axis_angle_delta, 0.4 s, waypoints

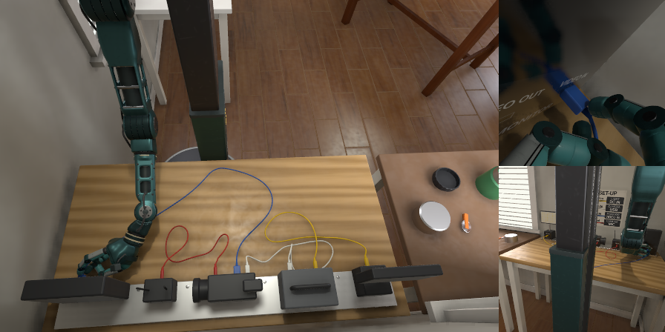R 251 536 49, 89 42 -19, 45 -88 14, 25, tips 0 30 106, 14 8 152, -14 8 153. Base. Camera -187 680 967, -6 -46 -89, -100 7 3

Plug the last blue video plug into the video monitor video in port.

position: -2.6 0.0 0.4; index: 0.0 0.0 0.0; middle: 0.0 0.1 -0.1
base: 0.0 0.0 0.0
